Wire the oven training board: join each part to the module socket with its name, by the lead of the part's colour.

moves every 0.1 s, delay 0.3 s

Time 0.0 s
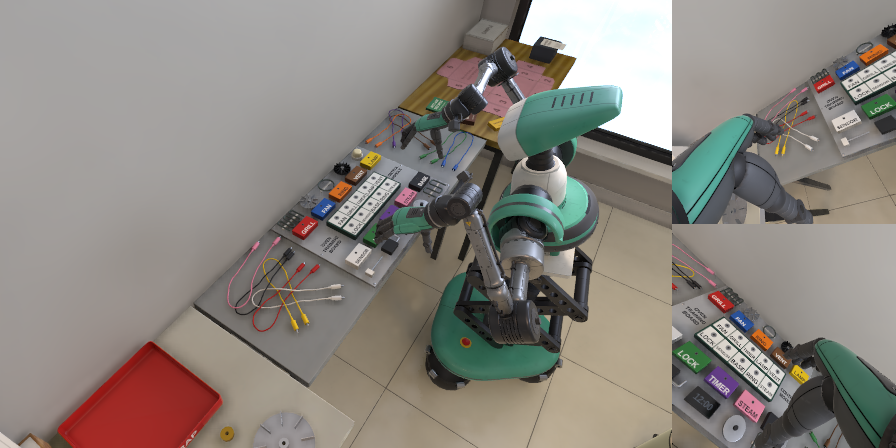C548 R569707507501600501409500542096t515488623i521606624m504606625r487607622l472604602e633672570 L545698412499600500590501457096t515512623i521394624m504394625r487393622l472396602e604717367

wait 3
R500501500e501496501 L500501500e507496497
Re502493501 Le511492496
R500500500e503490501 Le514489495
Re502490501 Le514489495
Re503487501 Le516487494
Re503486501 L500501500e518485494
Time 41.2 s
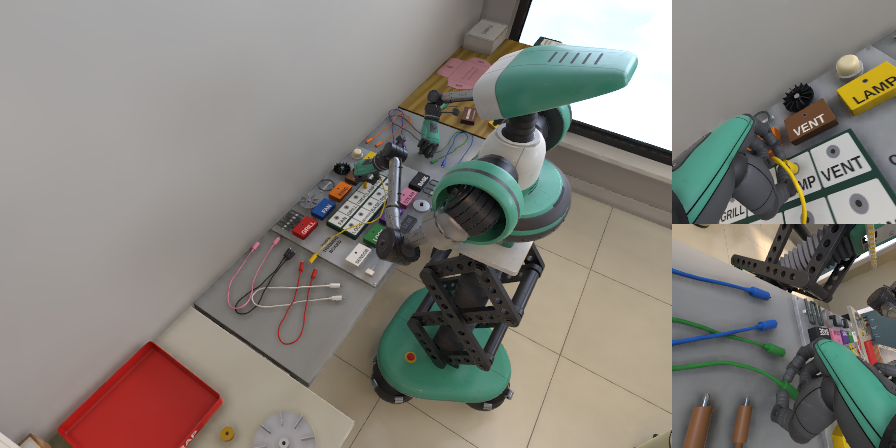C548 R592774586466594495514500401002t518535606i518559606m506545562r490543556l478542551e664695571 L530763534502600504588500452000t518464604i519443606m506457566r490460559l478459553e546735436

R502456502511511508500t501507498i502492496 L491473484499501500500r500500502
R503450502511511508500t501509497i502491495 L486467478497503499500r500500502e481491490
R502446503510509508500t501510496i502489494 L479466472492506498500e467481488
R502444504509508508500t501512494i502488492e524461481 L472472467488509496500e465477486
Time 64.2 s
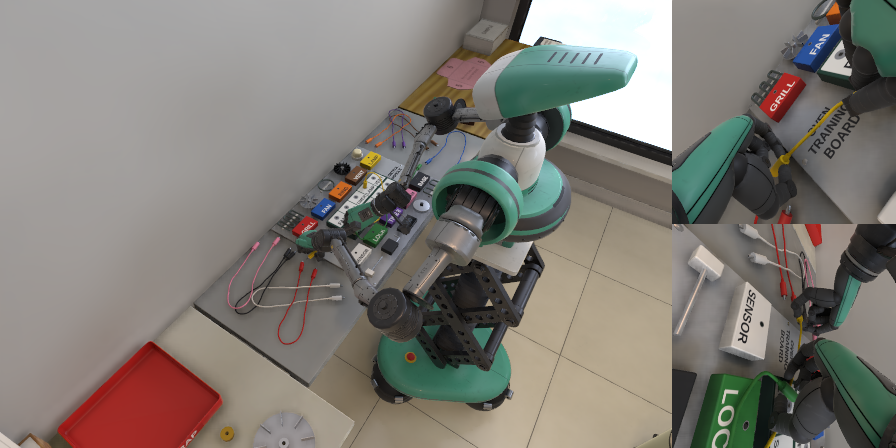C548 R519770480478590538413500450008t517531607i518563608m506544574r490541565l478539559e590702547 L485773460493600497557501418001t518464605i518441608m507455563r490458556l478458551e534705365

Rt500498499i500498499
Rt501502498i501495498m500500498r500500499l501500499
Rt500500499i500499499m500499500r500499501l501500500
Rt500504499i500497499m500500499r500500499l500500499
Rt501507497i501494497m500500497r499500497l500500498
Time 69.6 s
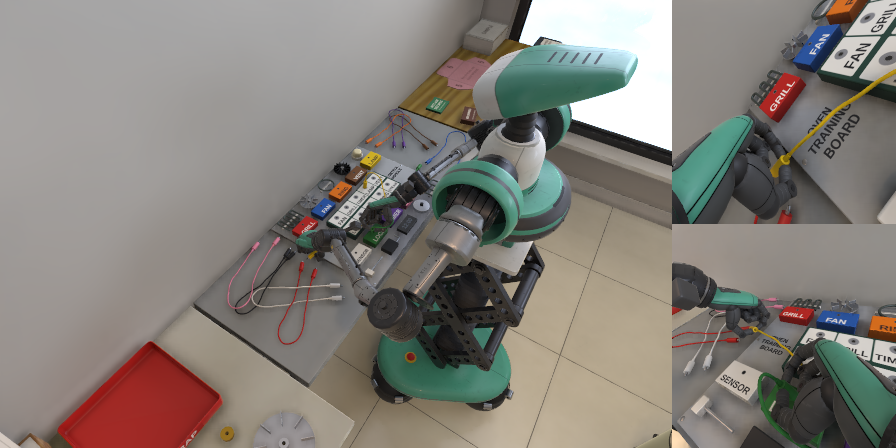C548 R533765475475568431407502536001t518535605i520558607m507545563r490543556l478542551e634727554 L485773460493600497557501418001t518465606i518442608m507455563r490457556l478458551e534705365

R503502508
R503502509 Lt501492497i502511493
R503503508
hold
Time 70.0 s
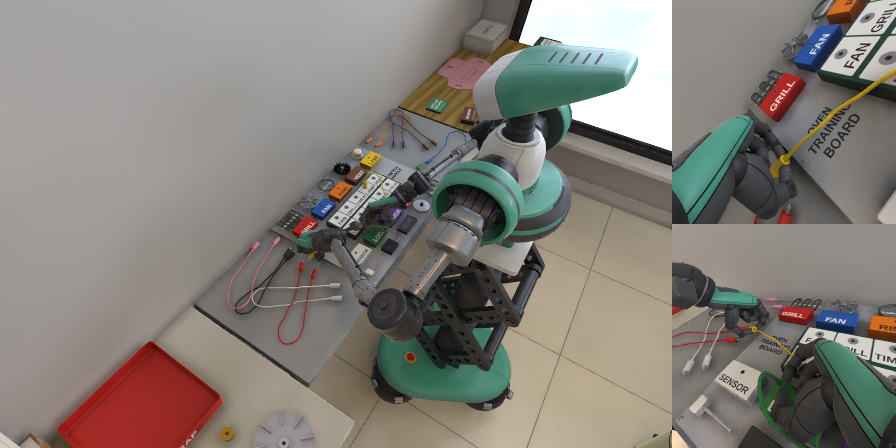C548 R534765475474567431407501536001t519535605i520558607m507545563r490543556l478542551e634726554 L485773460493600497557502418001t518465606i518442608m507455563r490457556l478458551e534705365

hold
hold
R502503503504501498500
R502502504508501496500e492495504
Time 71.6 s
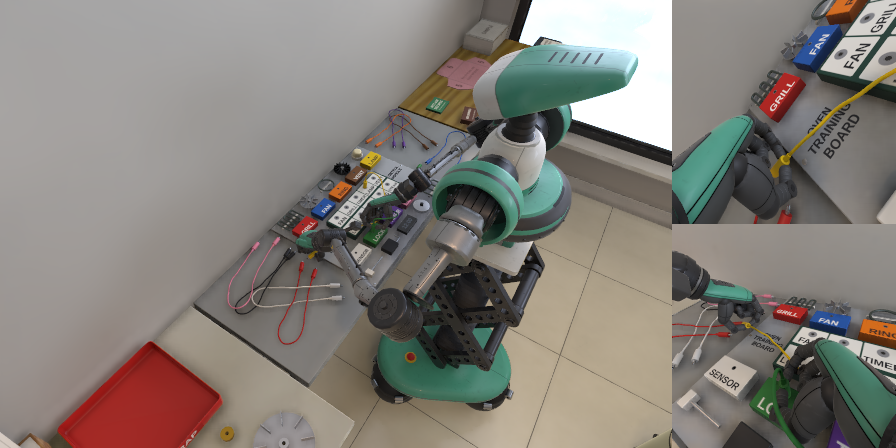C548 R535766478476573436407501536002t519535605i520559608m507545563r490543556l478542551e633724556 L485773460493600497557502418001t518465606i518442608m507455563r490457556l478458551e534705365

R501501499512500495500t500498501i500502500
R500499498516500494500t500497501i500502500
R500498498517500494500i500502500
R499493497517500495500t500499499
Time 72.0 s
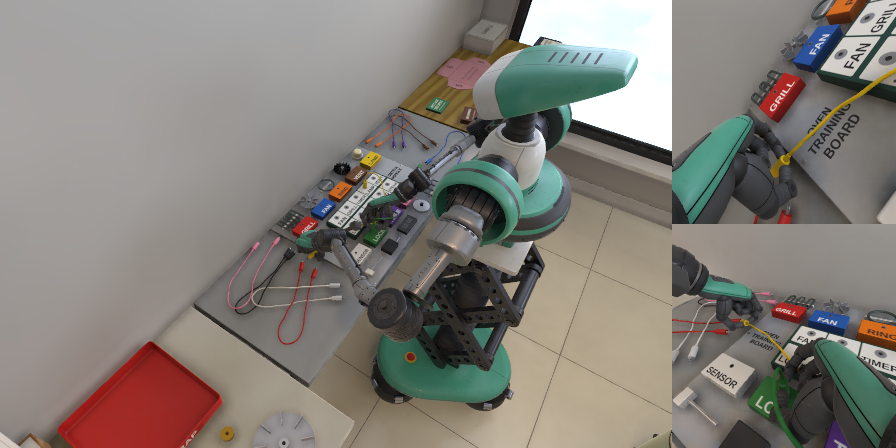C548 R535766479478577440407501536003t519534606i520560608m507545563r490543556l478542551e632724556 L485773460493600497557501418001t518465606i518442608m507455563r490457556l478458551e534705365

R500489497516500495500t499500499i499502500m500499504r500500503l501498502
R499484498516500494500t499500500m500498507r500499504l500499503
R500483499516500494500i499501500m500499507r500498507l501498506e469491492
R500487499513500495500t499500501i499500500m500500506l500500504
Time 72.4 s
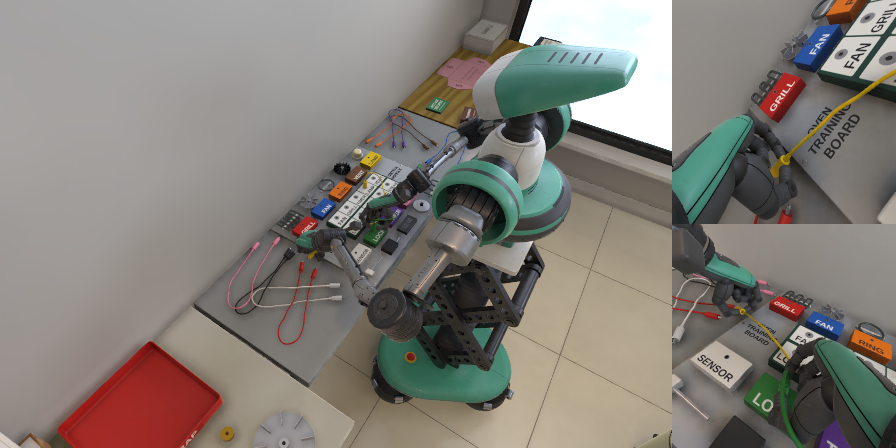C548 R535765478486591462407500536007t519531606i519562608m507544564r490542556l478541551e621724553 L485773460493600497557501418001t518465606i518442608m507455563r490457556l478458551e534705365

R500494500509500497500m500501504r500500503l500500502
Rt499499500r500500502l500500502
R500499500502500500500m500500502r500500502
Rr500500502
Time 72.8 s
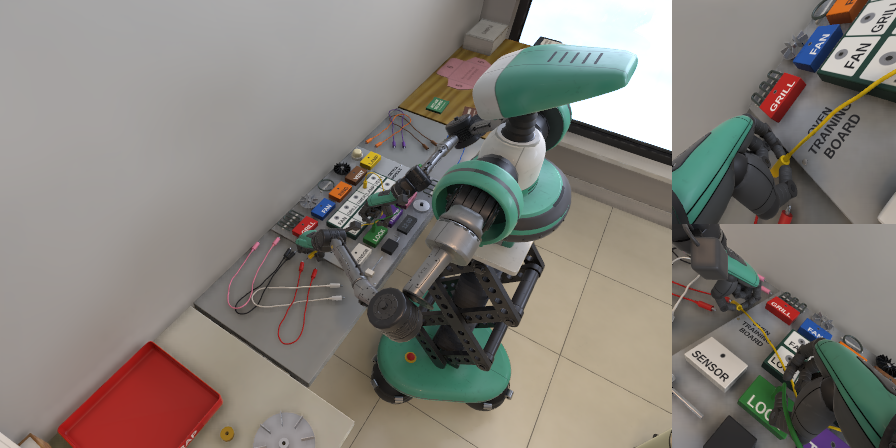C548 R535760479492597479407501536007t518531607i518563608m507543572r490541563l478540557e612721551 L485773460493600497557501418001t518465606i518442608m507455563r490457556l478458551e534705365

Rl501500501
R500500500
Rt500502500i500498500l501499501
R501501499504500498500i500498499
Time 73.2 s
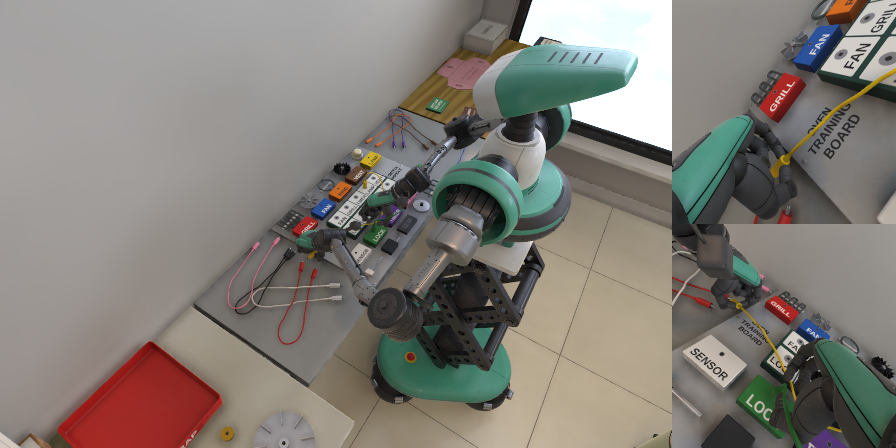C548 R535760479492598481407500536007t517531606i518563608m507543574r490541565l479540559e611721550 L485773460493600497557501418001t518465606i518442608m507455563r490457556l478458551e534705365

R501501497509500496500t501504498i501495498m500500498r500500498l500500499
R500502496511500496500t500503500i500496500m499500500r500499500l500500501
R500502497511500496500t500503501i500497501m500500501l500500501
R500504499508500497500t500502501r500500501
R500504500t500499499i500499499m500501500
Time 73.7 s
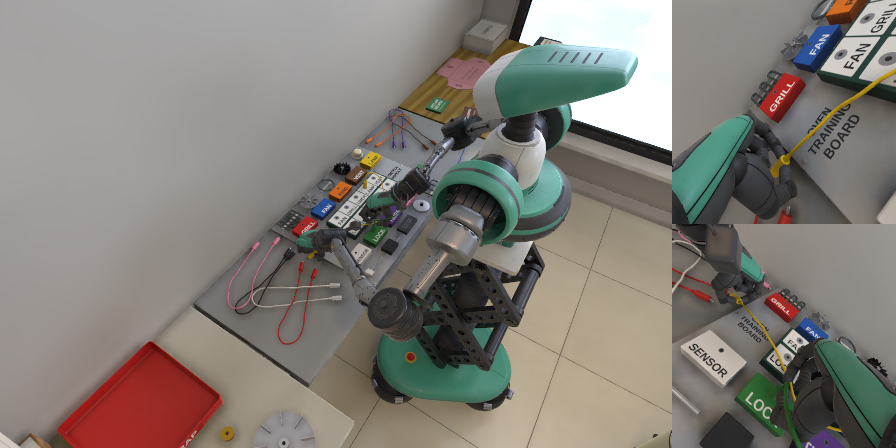C548 R536761479496599490407500536002t518534605i518559607m506543573r490540565l479539559e606721547 L485773460493600497557501418001t518465606i518442608m507455563r490457556l478458551e534705365

R500505503t501503497i501494497m500501498r500501498l500500498
R500504504t500499500i500499500m500501500r500500501l501500500
R500505503t500502499i500497499m500500499r500500499l501500499
R500507501t501506498i501495498m500500497r500500497l501500497
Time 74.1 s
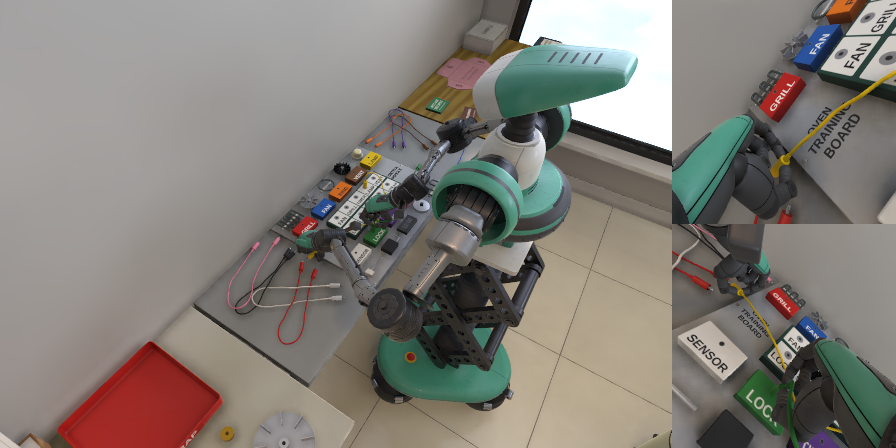C548 R535763479499600497407500536000t518536605i519556607m506544573r490540565l478539559e604721545 L485773460493600497557501418001t518465606i518442608m507455563r490457556l478458551e534705365

R501509501t501507497i501493497r500500497l501500497
R501510501t501507498i501494498m500500497r500500497l501500497
R501510501m500500497r500500497l500500498
Rm500500497l500500498
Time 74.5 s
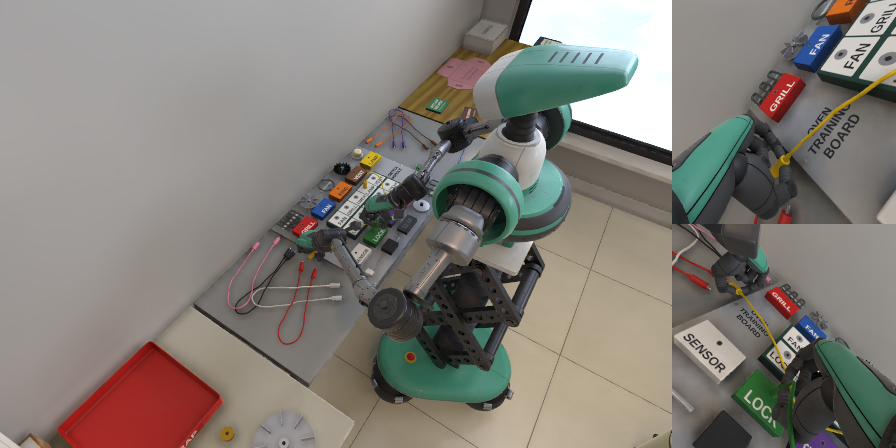C548 R535763479498600497407500536000t518537604i519556606m507544571r490540563l479539557e604721545 L485773460493600497557502418001t518465606i518442608m507455563r490457556l478458551e534705365

Rt501506498m500500497r500501497l500500498
Rm500500497l500501498
Rt501505499i501495498m500500497r500501497l500501498
R501505500t501504499i501496499m500500499r500500499l500500499 L501495502
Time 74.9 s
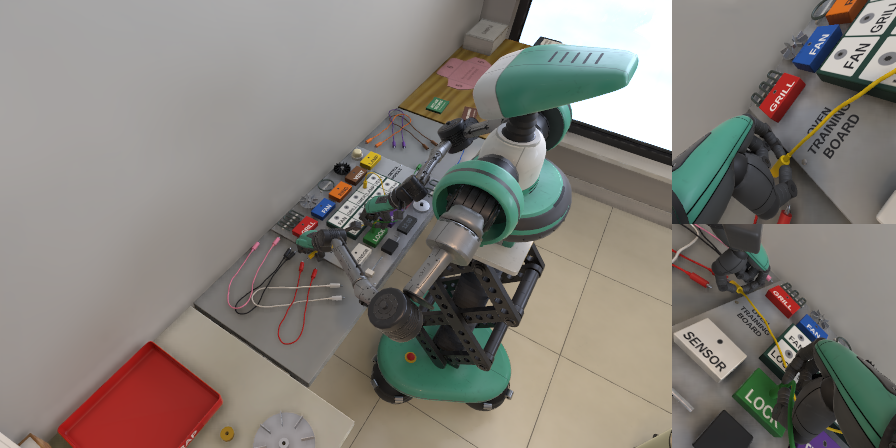C548 R535764480498600497407500536000t518537604i519556606m507544567r490540560l479539554e605721545 L485773460493600497557501418001t518465606i518442608m507455563r490457556l478458551e534705365

R501502500t500498502i500502500m500500503r500500502l501500502 L503486506500500499500
R502499501t499492502i498510501m500500506r500499506l501499506 L505473513500500496500
R502498504t499488503i498513502m500500506l500499505 L508462520501500490500
R503494507t500495502i499505502m499500506l500500503e501495508 L510458528501500486500
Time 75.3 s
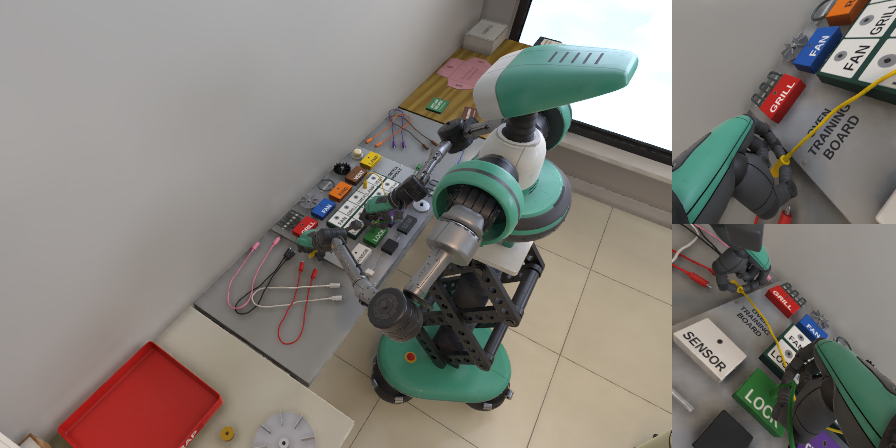C548 R535764480498600497407500536000t518537604i519556606m507544565r490541558l478540552e605721545 L485772460493600497557502418001t518465606i518442608m507455563r490457556l478458551e534705365

R504487510t500497500i499503500r500500502l500500502 L511462533501499483500
R505477514i500501500r500500502 L510473537501499483500
R507468521500501498500m500500501r500500502 L509488539502498483500
R511464529499501495500 L511499542502498483500
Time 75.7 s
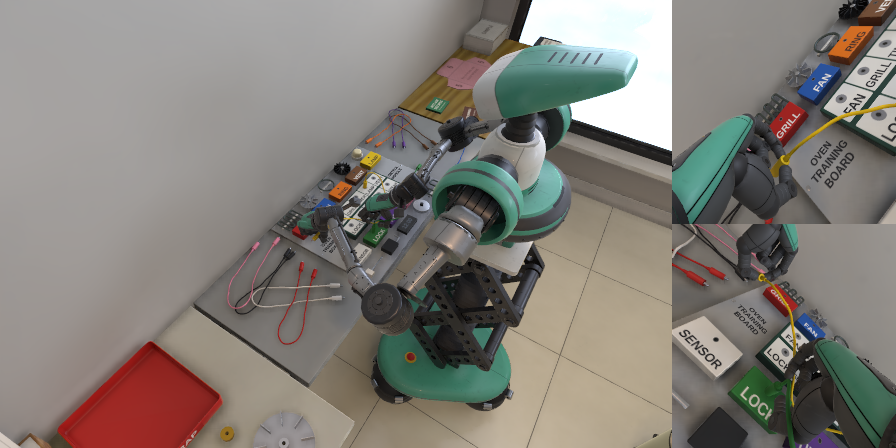C548 R536762482499600497407500536011t517528607i517566608m506544573r490540564l479539558e605720548 L490756471511599498557492418001t518465606i518442608m507455563r490457556l478458551e529707372

R515468538498502491500e516482526 L513503546502497484500
R518478546497503488500e522481528 L515503551502497486500
R520491550497503486500 L516502553502497489500
R523503552498502487500 L517502553502496490500
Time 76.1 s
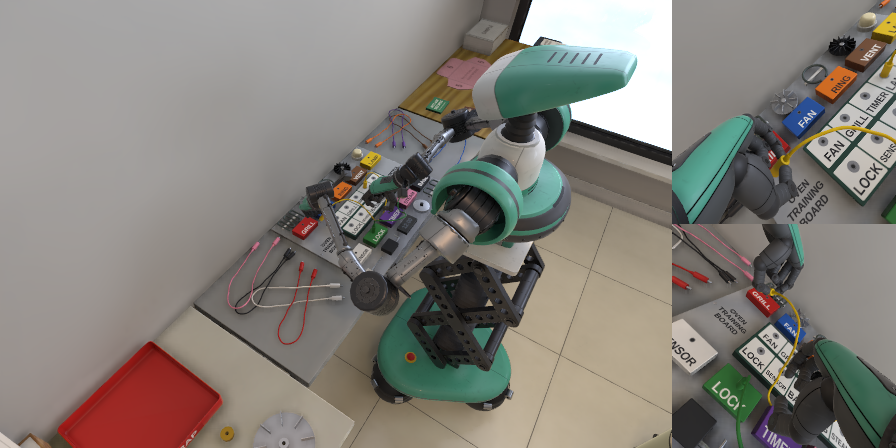C548 R540751491503600496407504537013t517527606i517567608m506544574r490540565l479539559e608716553 L495753485531595500555482419001t518465606i518442608m507455563r490457556l478458551e525714384

R524509552499501489500 L518501553503496491500
R525511551500501491500 L518500553503496492500
R525511550501501493500 L519498552504495493500
R526510550503501495500e542481516 L520498551504495494500
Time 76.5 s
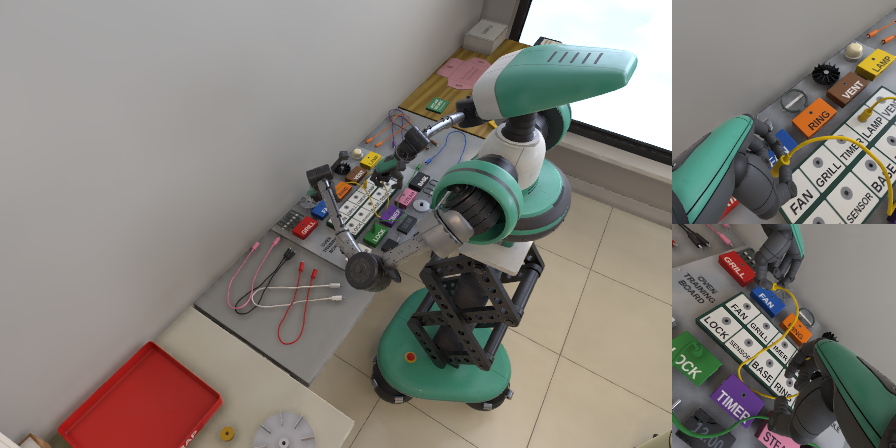C548 R551748513521597492411523540014t517527606i517567608m506544574r490540566l479539559e624709566 L504753509548587504555473421001t518465606i518442608m507455563r490457556l478458551e524721409

R528510550504501496500e543478514 L521498551505495495500
R529508549505501497500 L521496551505495496500
R530507548506500499500 L521494550506494497500
R531506548507500501500 L522493550506494498500
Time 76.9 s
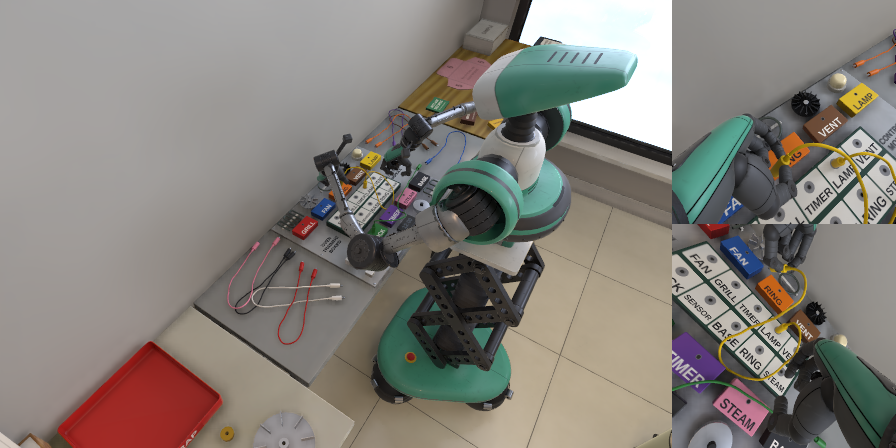C548 R562753533529595494414529542014t517527606i517567608m506544574r490540566l479539559e642702572 L513752530556582512557472423001t518465606i518442608m507455563r490457556l478458551e526723425

R532506548508500503500 L523494549506494498500
R531508544510501505500 L524493549507494499500
R529514538512501506500 L525492549508493500500
R524521529513500507500 L524492547509493501500e515496526
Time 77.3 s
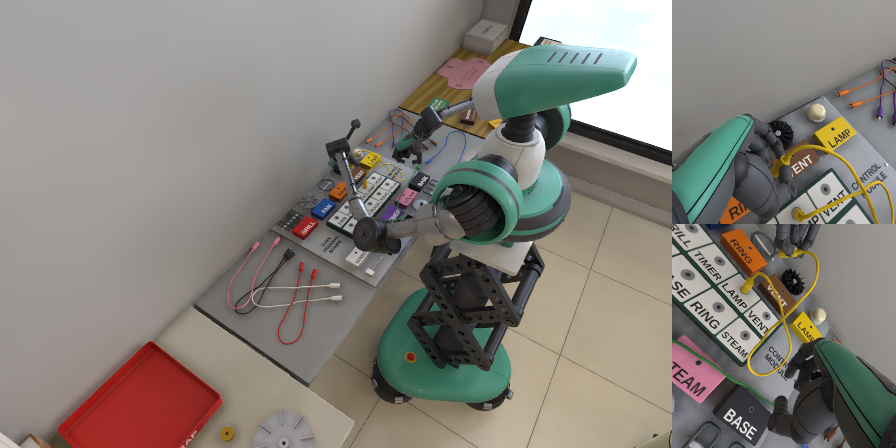C548 R573755550529596501414526544014t517527606i517567608m506544574r490540566l479539559e656695573 L521750548558579520561474425002t518465606i518442607m507455563r490457556l478458551e530723436

R518527519514500509500 L522491542510492502500e510494520
R511528509512500508500 L519496535511492503500e506495513
R505524502507500506500 L516506528512492503500e506499506
R501516500503500503500 L513516520512493503500e505504501
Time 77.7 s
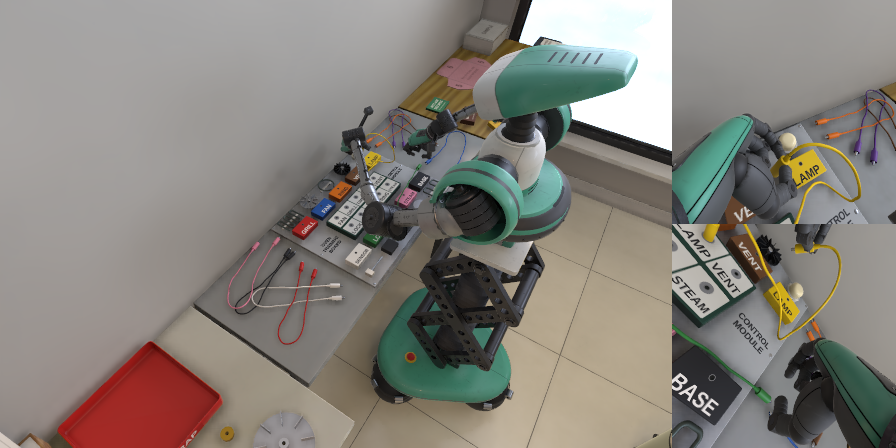C548 R584763566519596519413508548014t517527606i517567608m506544574r490540566l479539559e673685570 L532746570556575536568483429002t518465606i518442607m507455563r490457556l478458551e537720451

R500508500 L509525511511494504500e504507495
L505529504509495503500e501507493
L502525501506497502500e501504495
L501517499e501503498
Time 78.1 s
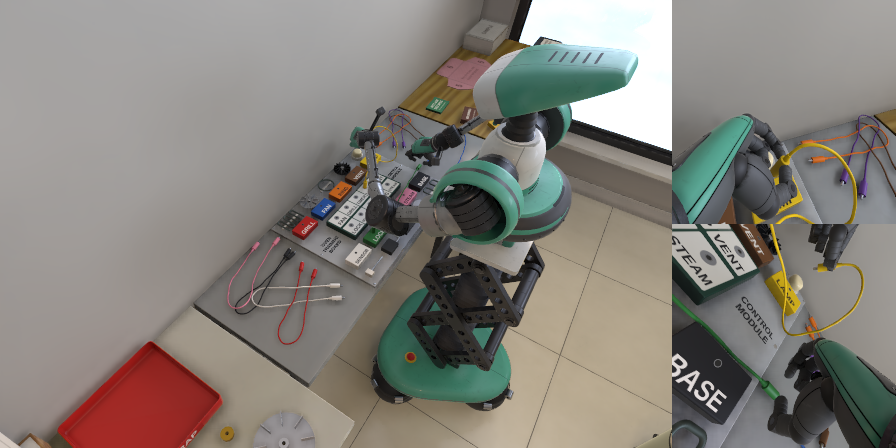C548 R586770567514596525412500548014t517527606i517567608m506544574r490540566l479539559e673687569 L538750579549571550575495434002t518465606i518442607m507455563r490457556l478458551e539720453

L501508499
hold
L500500500
hold
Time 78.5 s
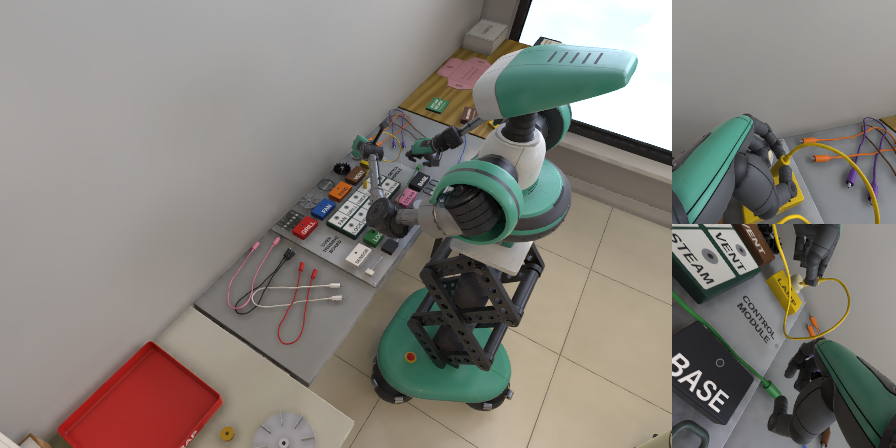C548 R586771566514596525413500548014t517527606i517567608m506544574r490540566l479539559e673687569 L538759580546568557577502436002t518465606i518442607m507455563r490457556l478458551e539722451

hold
L500503498
L501507497
L500509497
L500507499
L499506501
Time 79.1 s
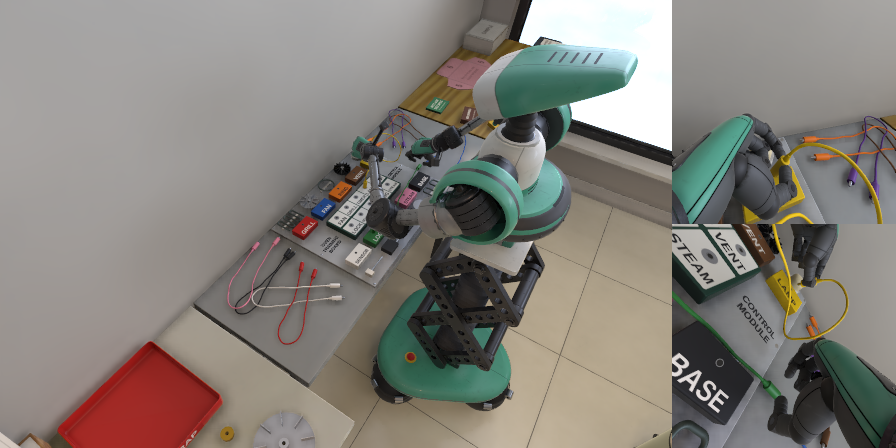C548 R586771566514596525413500548014t517527606i517567608m506544574r490540566l479539559e673687569 L538759580546568557577502436002t518465606i518442607m507455563r490457556l478458551e540722451

L499506502e499496503
L499505502e496494503
L499504502e496495503
L499504500e498498501
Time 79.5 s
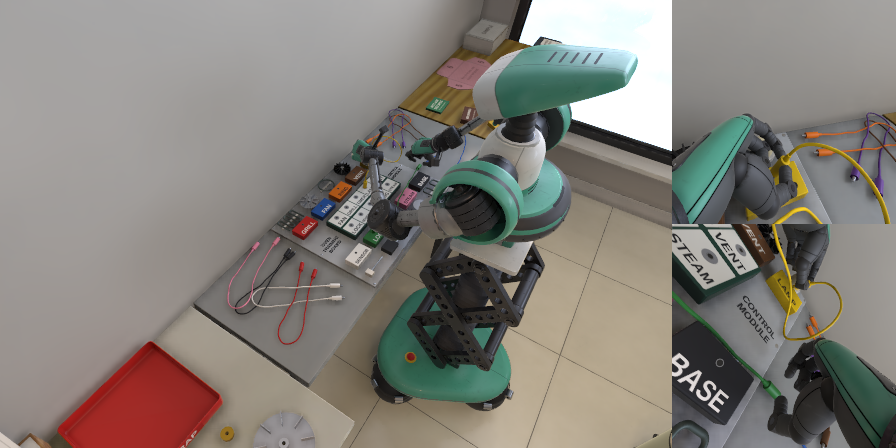C548 R586771566514596525413500548014t517527606i517567608m506544574r490540566l479539559e673687569 L538763580546568557577502436002t518465606i518442607m507455563r490457556l478458551e540722451

L498504498e499500498
L497503496e498501496
R499500500 L496503494e498502495
L495503493e497502494
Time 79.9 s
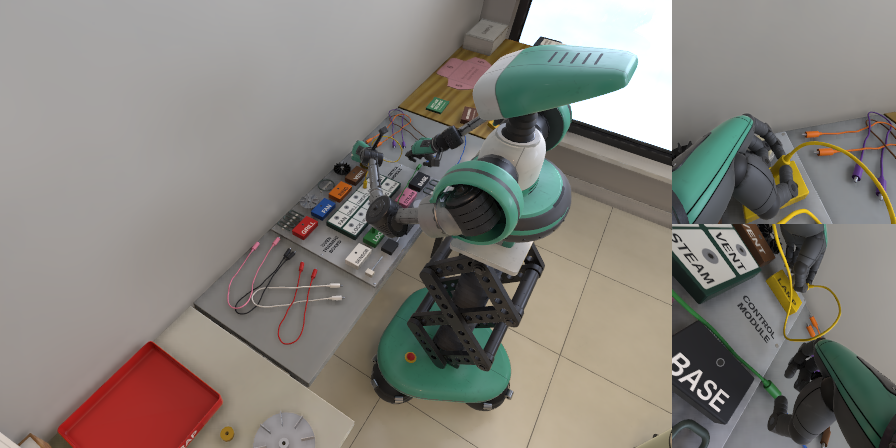C548 R586771566514596525413500548014t517527606i517567608m506544574r490540566l479539559e673687570 L538764580546568557577502436002t519465606i519442607m507455563r490457556l478458551e539721452

L495503493e497502494
Le498502496
hold
hold
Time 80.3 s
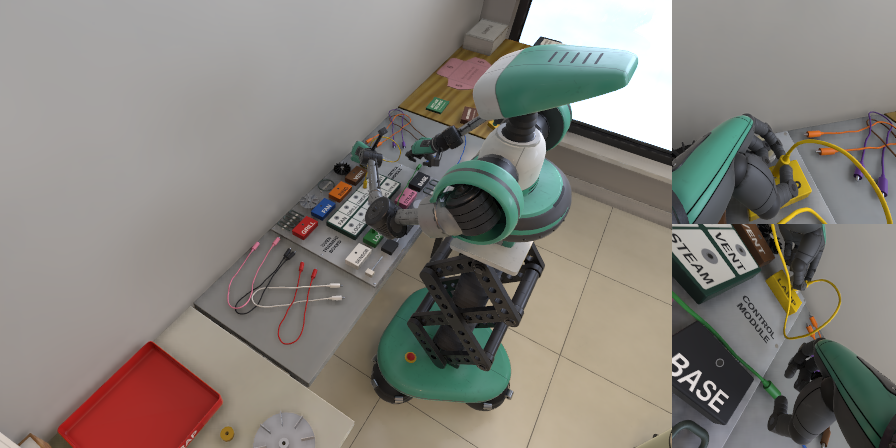C548 R585771566514596525413500548014t517527606i517567608m506544574r490540566l479539559e673687570 L537764579546568557577502436002t519465606i519442607m507455563r490457556l478458551e538721451

hold
L499503497497500502500
L499503497494499504500
L500504497t498491497i502511493
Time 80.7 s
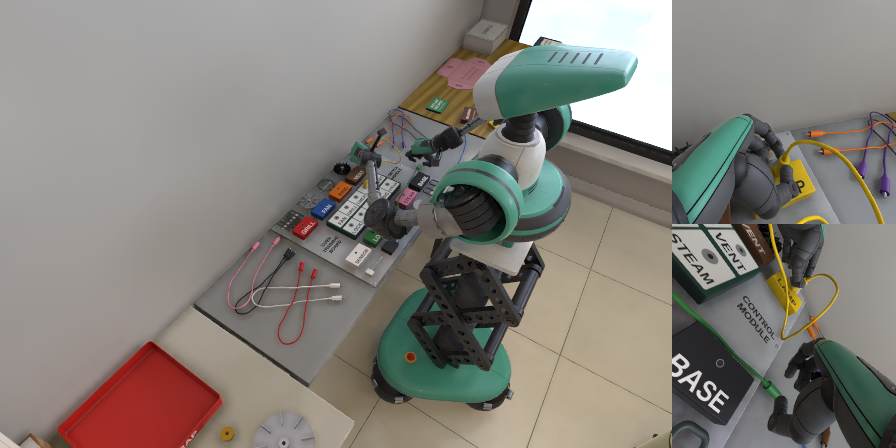C548 R585771566514596525413500548014t517527606i517567608m506544574r490540566l479539559e673687570 L537764578546568557577502436002t519465606i519442607m507455563r490457556l478458551e538722450

L501505499
L500506499
L500507499
hold
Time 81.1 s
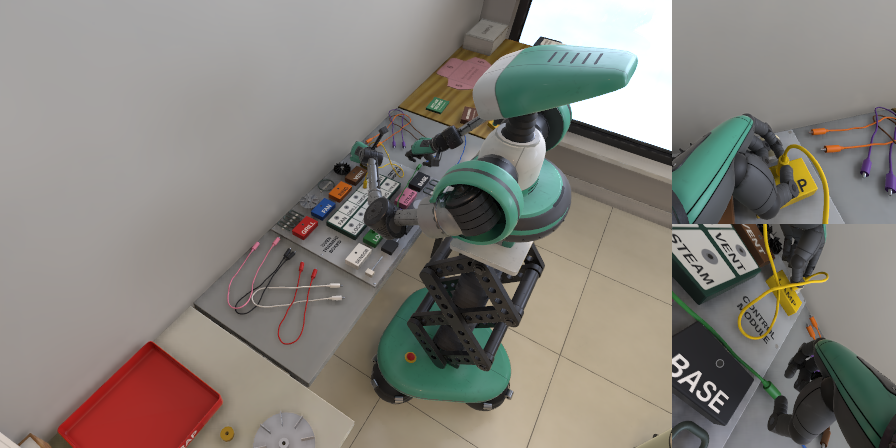C548 R585771566514596525412500548014t517527606i517567608m506544574r490540566l479539559e673687570 L537764578543572555577502437002t519466607i518442607m507455563r490457556l478458551e538721451

hold
hold
L499505498t499495498i501506497
L499503498498500501500t500500501i500501500
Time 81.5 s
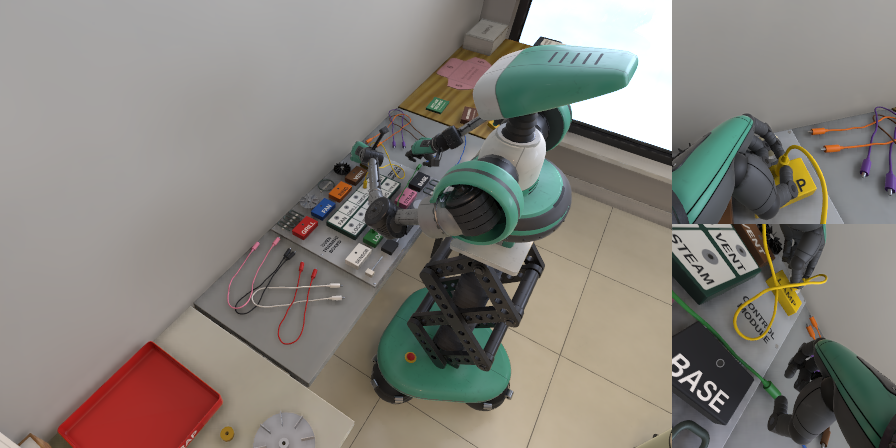C548 R585771566514596525413500548014t517527606i517567608m506544574r490540566l479539559e673687570 L537764578543572555577502437002t519466607i518442607m507455563r490457556l478458551e538721451

L500503499493500504500t500501500i500499500
L501502500488500508500t500502500i500498500e496486512
L501500502486500510500t500503501i500498500e494479517
L500498502486500511500t500502501e494475519
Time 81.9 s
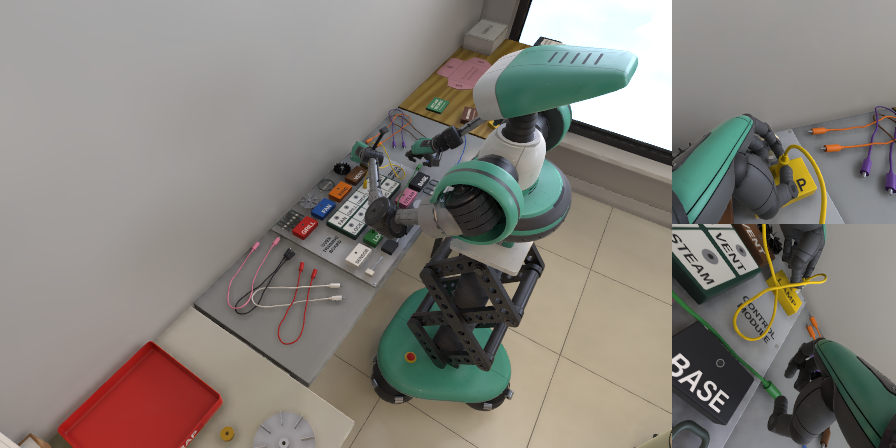C548 R585771566514596525413500548014t517527606i517567608m506544574r490540566l479539559e673687570 L537764578542573554577502437003t519466607i518441607m507455563r490457556l478458551e538721451

L501494501486500510500t500501500e496474520
L500489501485500510500i500499500m500501504r500502502l500501501e498471521
L500484501485500511500t499500499i499498500m500501506r500502504e501470522
L500482501486500511500m500501507l501502505e505474521
